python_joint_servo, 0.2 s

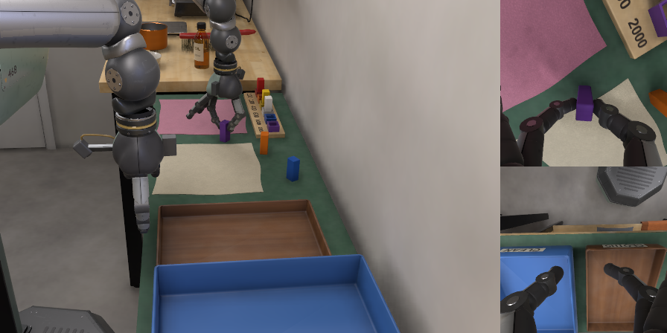R joints 136 55 -129 120 -78 21 45, 451 -310 160, 0 0 -100, -26 97 0, 52, tips 0 -35 145, 23 103 129, 0 34 147, -23 103 129. L joints 113 45 -125 106 -68 11 -59, 517 276 48, 0 0 -100, 89 -45 0, 15, tips 0 18 144, 23 -99 132, 0 -14 146, -23 -99 132. Torso joints 711. Base. Camera 667 -1041 664, -5 87 -49, 100 8 3
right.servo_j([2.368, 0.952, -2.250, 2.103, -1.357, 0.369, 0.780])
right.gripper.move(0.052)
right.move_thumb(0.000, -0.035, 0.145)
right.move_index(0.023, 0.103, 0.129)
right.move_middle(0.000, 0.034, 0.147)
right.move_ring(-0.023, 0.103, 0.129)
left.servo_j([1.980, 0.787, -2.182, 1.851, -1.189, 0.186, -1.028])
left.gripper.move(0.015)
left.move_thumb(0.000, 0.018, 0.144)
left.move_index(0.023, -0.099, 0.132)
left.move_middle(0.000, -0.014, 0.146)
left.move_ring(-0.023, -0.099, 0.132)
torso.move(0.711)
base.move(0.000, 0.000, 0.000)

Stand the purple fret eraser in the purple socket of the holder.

left.gripper.move(0.000)
left.move_thumb(0.000, 0.006, 0.139)
left.move_index(0.023, -0.094, 0.137)
left.move_middle(0.000, 0.003, 0.138)
left.move_ring(-0.023, -0.094, 0.137)
